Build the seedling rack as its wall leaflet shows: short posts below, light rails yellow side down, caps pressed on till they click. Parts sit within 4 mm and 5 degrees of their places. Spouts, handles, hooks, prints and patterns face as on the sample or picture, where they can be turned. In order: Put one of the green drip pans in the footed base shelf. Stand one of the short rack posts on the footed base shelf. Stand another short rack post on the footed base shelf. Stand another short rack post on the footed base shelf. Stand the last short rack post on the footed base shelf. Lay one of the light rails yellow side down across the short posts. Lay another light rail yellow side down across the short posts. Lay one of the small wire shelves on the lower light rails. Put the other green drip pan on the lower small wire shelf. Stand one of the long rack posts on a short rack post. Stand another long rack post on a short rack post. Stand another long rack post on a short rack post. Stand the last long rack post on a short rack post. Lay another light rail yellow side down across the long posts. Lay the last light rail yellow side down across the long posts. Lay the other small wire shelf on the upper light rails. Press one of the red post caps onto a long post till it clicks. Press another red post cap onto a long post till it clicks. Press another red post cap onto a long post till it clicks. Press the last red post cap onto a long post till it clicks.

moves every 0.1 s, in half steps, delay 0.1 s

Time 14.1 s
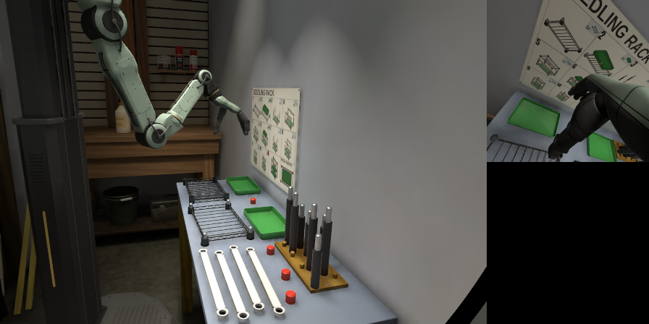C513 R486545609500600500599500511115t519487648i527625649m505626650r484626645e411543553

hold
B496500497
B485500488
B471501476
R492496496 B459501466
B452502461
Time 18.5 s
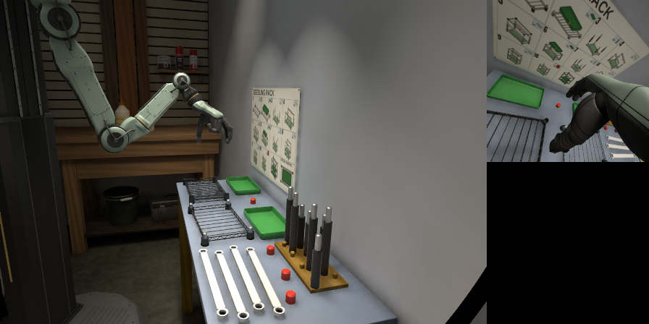C513 R469550577501600500600499493104t520494649i530615650m508619650r487548580e379544539

R542556420500488494500t500511500i501490500m500489500
R544556418500488492500t500511500i500489500m500489500
R542556416502490494500t500511500i500489500m500489500
R542556416502490494500t500511500i500489500m500489500
R544556416500488492500t500510500i500489500m500489500
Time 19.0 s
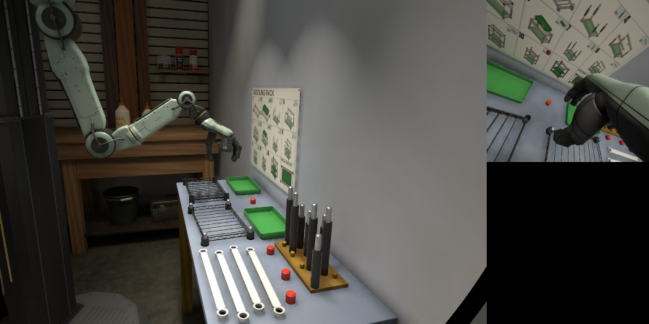C513 R482566553505600501600495505067t520512649i530596650m508600650r487548580e374547528

R544556418500490492500t500510500i500489500m500489500
R542558418500490494500t500509500i500489500m500489500
R542556416500488494500t500509500i500489500m500489500
R544556416500488494500t500510500i500489500m500489500
R544556416500490492500t500510500i500494500m500489500
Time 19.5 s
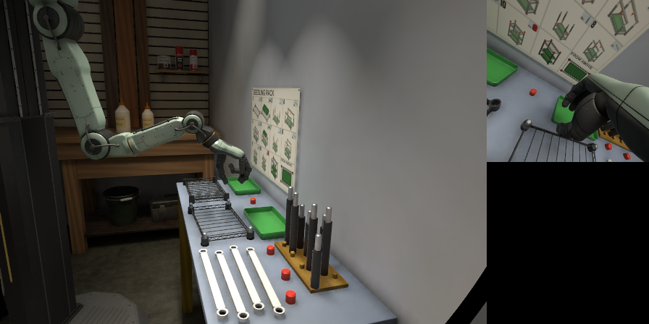C513 R494582531510599503598490516035t520527649i531579650m508582650r487548580e375547521

R544556418500490492500t500511500i500495500m500495500
R541552424500490494500t500500499i500498500m500499500
R537544432500492494500t500506498i500495498m500496498r500500498
R528534449500494496500t500501500i500499500m500498500r500500499
R518522465498496496500t500503501
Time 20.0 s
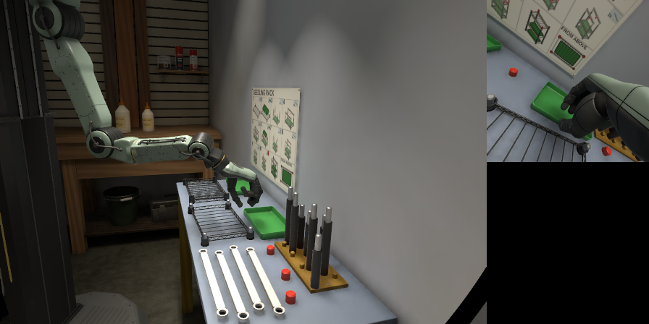C513 R505596511514599505596485525017t520537648i531571649m508573649r487548579e384544514

R509510484498498498500t500502501r500500501
Rt500505499i500497499m500497499r500501500
Rt500502500i500500499m500499500r500500501
Ri500501500
hold
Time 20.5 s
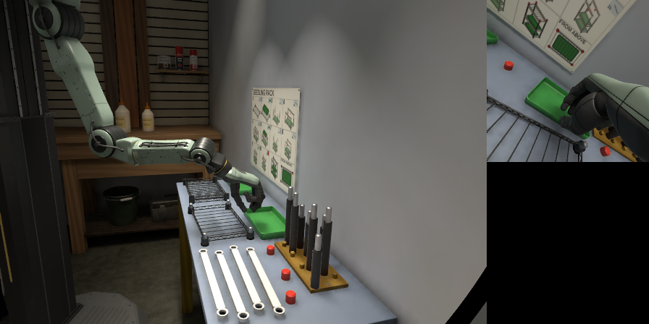C513 R506598507515599504595484526012t520541648i531571649m508572650r487548580e387543512

Rm500501500
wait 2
R510512498
R518526495500498500500
R516532497
R510532498
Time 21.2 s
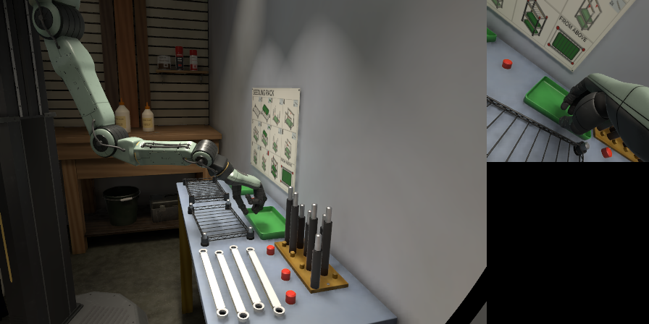C513 R508600507515599504595484527014t520540649i531573650m508573650r487548580e389542512

R510526502
R510520504
R510518504
R510516502
hold
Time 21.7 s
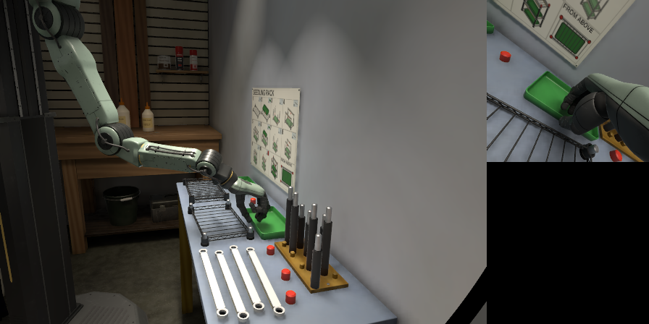C513 R511607507515599504595484527014t520540649i531573650m508573650r487548580e393540511

hold
R500500502
hold
R500500500t500502500i500498500m500498500
Rt500506500i500495500m500495500
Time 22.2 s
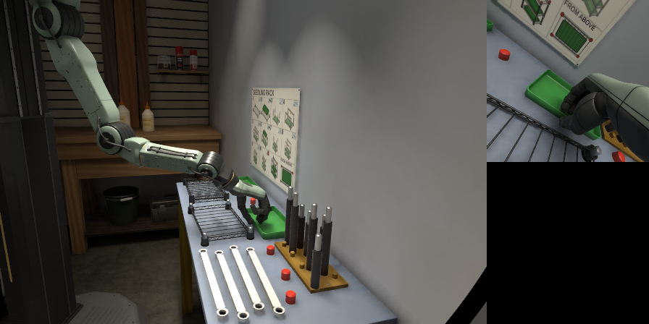C513 R512609507515599504595484527014t520540649i531573650m508573650r487548580e394540511

Ri500495500
Rt500505500i500494500m500495500
Rt500505500i500494500m500495500
Rt500505500i500494500m500495500
Rt500502499i500498499m500500499
